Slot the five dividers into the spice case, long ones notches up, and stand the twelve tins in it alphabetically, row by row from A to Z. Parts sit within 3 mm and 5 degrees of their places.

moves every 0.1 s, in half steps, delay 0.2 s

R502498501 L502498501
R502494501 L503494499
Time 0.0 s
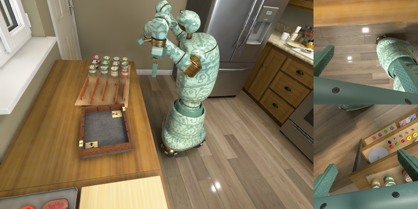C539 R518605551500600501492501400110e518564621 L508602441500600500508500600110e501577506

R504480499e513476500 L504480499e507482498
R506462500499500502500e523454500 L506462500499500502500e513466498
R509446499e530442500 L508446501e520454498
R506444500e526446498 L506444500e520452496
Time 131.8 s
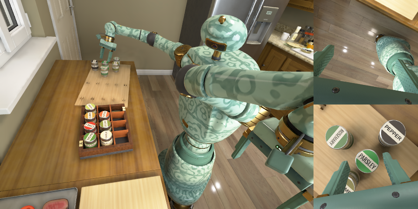C539 R423640532480593468415500553061e506595542 L560582293500600500460500592110e530558350

R498526499
R500534500
R500534500
R502524501
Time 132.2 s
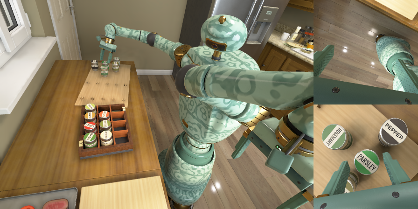C539 R422644532480593468415500553061e505596542 L560582293500600500460500592110e530558350

R502516501500500500460
R500504500500500500460
R500500500500500500460
R500500500500500500490
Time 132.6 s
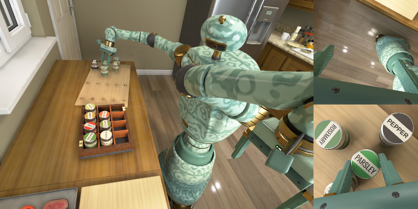C539 R422648532480593468415500553046e505597542 L560582293500600500460500592110e530558350

R500500500500500500490
R500500500500500500490
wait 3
R503478499
R501452498
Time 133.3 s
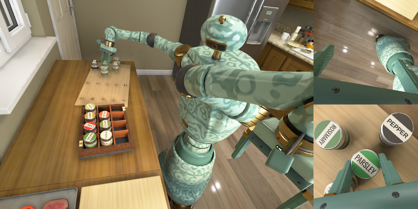C539 R422648532480593468415500553046e505597541 L560582293500600500460500592110e530558350

R502420494
R505404487
R509406461
R514424433
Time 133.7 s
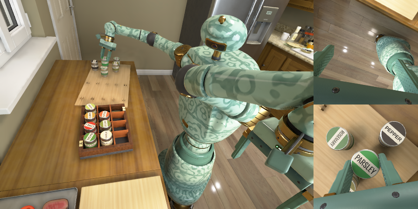C539 R423634531480593468415500553046e505595541 L560582293500600500460500592110e530558350

R519446412500498500500
R521464400
R523482394
R525492390
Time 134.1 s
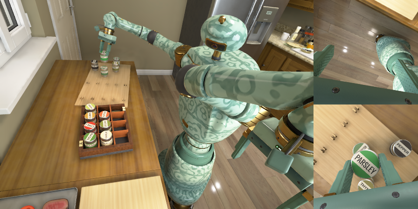C539 R426622515480593469415499552046e506593542 L560582293500600500460500592110e530558350

R525496390498498499500
R523498389
R523500389
R525500390498498499500
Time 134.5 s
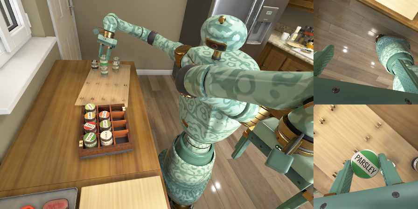C539 R431621492480593469414499552046e503594540 L560582293500600500460500592110e530558350

R524498392e465508471
R524498392
R524498392
R524498392498498499500
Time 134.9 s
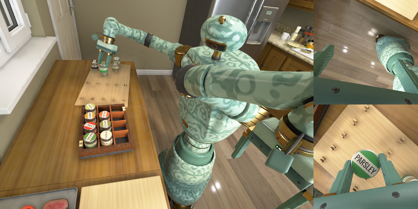C539 R436621470481593469414500551046e496596534 L560582293500600500460500592110e530558350

R524498392
R524498392
R524498392
R524500392
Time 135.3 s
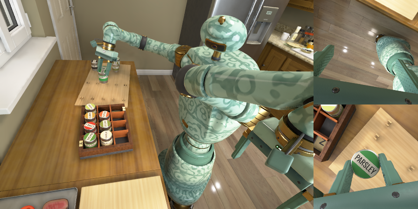C539 R441621447481593468414500551046e486599522 L560582293500600500460500592110e530558350

R524500392499498502500
R523500394
R524508398498498499500
R521518408
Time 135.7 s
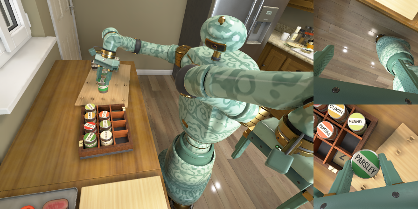C539 R446621425481593468413499550046e477599505 L560582293500600500460500592110e530558350

R515526437
R508526469
R503518491
hold
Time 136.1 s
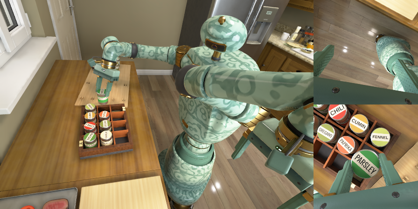C539 R449626411482593468413500550046e474602495 L560582293500600500460500592110e530558350

hold
hold
R503524505
R503550505
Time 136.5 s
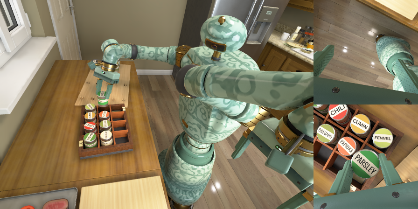C539 R449627410482593467413500550046e474603494 L560582293500600500460500592110e530558350

R501568503
R502570501
R502558501
R501538503
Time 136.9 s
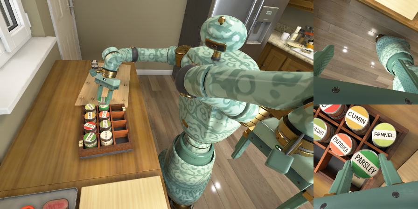C539 R450640411482593467413501550046e476609496 L560582293500600500460500592110e530558350

R501520503
R502510501
R502504501
R500502500502500501512
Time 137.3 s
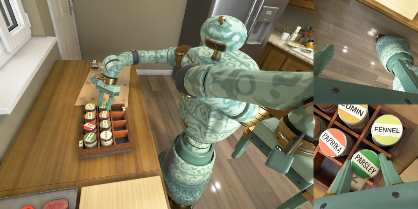C539 R450645411482593467413500550046e477613497 L560582293500600500460500592110e530558350

hold
hold
hold
hold
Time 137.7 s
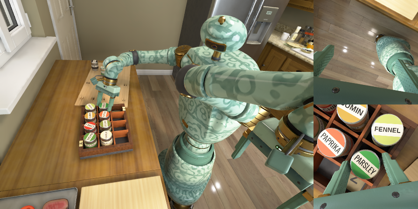C539 R449646411482593468413500550058e477613497 L560582293500600500460500592110e530558350

hold
R502476501
R501450504e496482499
R493428521498504499500
R485426544498508499500
R472450575500514500500
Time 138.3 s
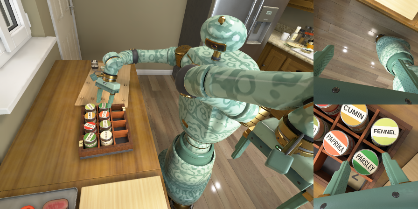C539 R449637413481593468414500550058e476609497 L560582293500600500460500592110e530558350

R465482598502518501500
R461498609500522500500
R460498611500522500500
R460498613500522500500
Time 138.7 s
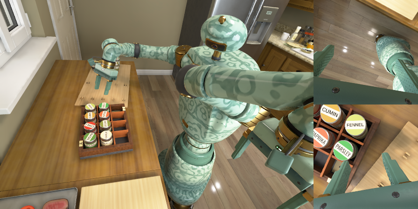C539 R442631431477593470421500561058e480605511 L560582293500600501460500592110e530558350

R458498612502522501503
R460500611502522501500
R458500610500522500500
R460500611500522500500
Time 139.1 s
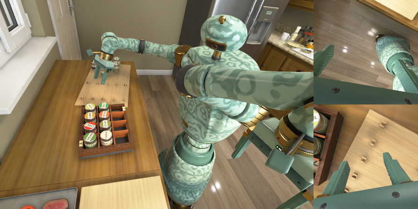C539 R433631454473593474431500572061e488602524 L560582293500600501460500592110e530558350

R460498611500522500500
R460498611502520501500
R460500611502522501500
R460500611502522501500
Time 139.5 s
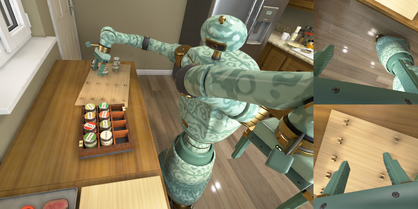C539 R424631477470593478443500582061e495600533 L560582293500600500460500592110e530558350

R460498611500522500500
R460498611500522500500
R460498611502522501500
R460500611502522501500
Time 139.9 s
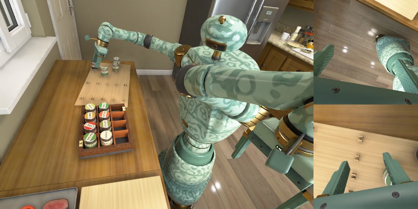C539 R415631500467593483456501590061e498598536 L560582293500600500460500592110e530558350

R463506610502522501500
R464520606501520503500
R466530594501518503500
R477536562502514501500
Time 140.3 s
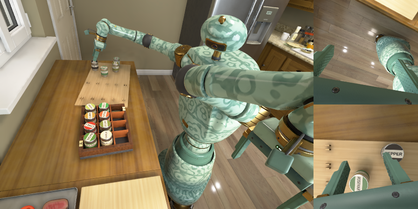C539 R407633523465593488470501595061e497598535 L560582293500600500460500592110e530558350

R488534530
R497522509
R499508502
hold
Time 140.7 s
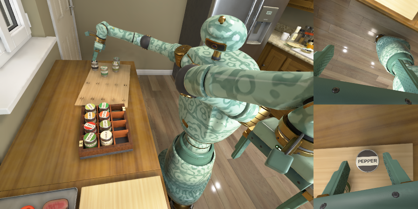C539 R404640531464593491476500597061e495600533 L560582293500600500460500592110e530558350

hold
hold
hold
R500512500
R500528500
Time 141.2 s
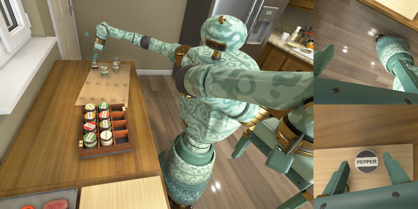C539 R404640531464593491476500597061e495600533 L560582293500600500460500592110e530558350

R500536500
R502532501
R502524501
R502514501500500500460
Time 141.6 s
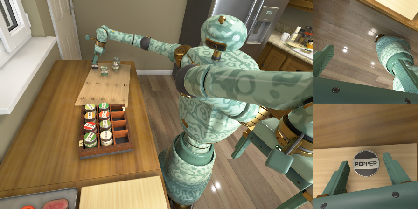C539 R403647531464593491476500597061e496602533 L560582293500600500460500592110e530558350

R500506500500500500460
R500500500500500500460
R500498500500500500490
R500498500500500500490
R502498501500500500490
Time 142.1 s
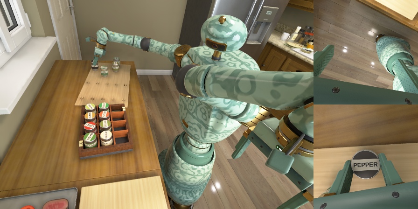C539 R403648531464593491476500597046e496602533 L560582293500600500460500592110e530558350

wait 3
R500474500
R501446496
R508420484500498500500
R518408466500496500500
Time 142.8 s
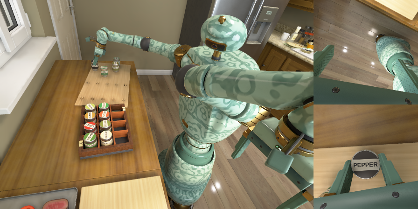C539 R403645531464593491476500597046e495601533 L560582293500600500460500592110e530558350

R529420438500492500500
R538444414500488500500
R545468397500484500500
R547484391498484499500
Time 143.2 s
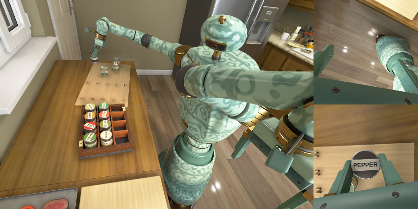C539 R408629522464593490473499596046e498596536 L560582293500600500460500592110e530558350

R551494388498484499500
R551498388498484499500
R551500388498484499500
R551500388499484497500
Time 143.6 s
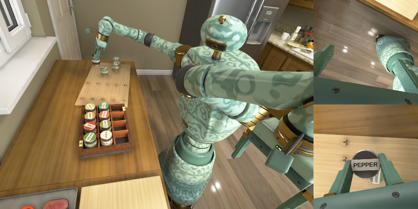C539 R418625500465593487462499593046e500596537 L560582293500600500460500592110e530558350

R551500388499484497500
R551500388498484499500
R551500388498482499500
R551500388498482499500
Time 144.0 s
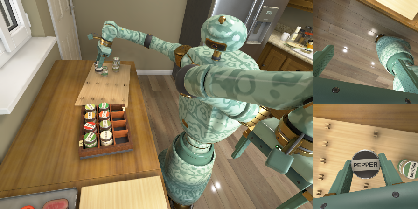C539 R428625478467593483453499588046e496598534 L560582293500600500460500592110e530558350

R550500390498484499500
R550500390500484500500
R550498390500484500500
R550498390498484499500
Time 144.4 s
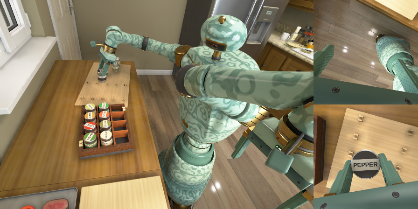C539 R438626455469593479443500582046e488601524 L560582293500600500460500592110e530558350

R550498390498484499500
R550498390500484500500
R552500391500484500500
R551498393498484499500
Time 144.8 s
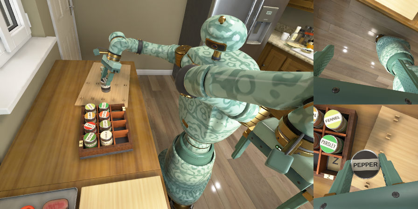C539 R449626433472593475434500575046e479602509 L560582293500600500460500592110e530558350

R549498392498484499500
R549498394498486499500
R551500393500486500500e482486405
R549498392500484500500
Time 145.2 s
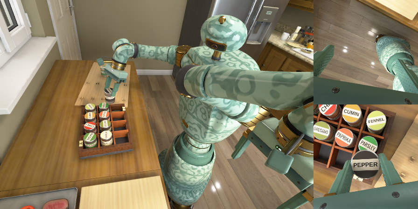C539 R459626410475593473426500567046e473601490 L560582293500600500460500592110e530558350

R549496392498484499500e495480408
R551498393497484501500e502478406
R550498397497484501500
R546500402498486499500
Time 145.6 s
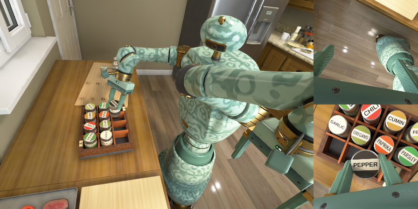C539 R469626388478593470419500559046e472597470 L560582293500600500460500592110e530558350

R533506427498490499500
R521512456499494502500
R508508484
R501502496498498499500
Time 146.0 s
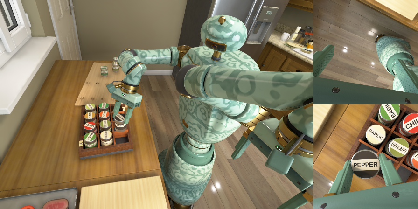C539 R478627370481593469414500552046e475596455 L560582293500600500460500592110e530558350

R500498500
hold
R502502501
R499524502e498506506
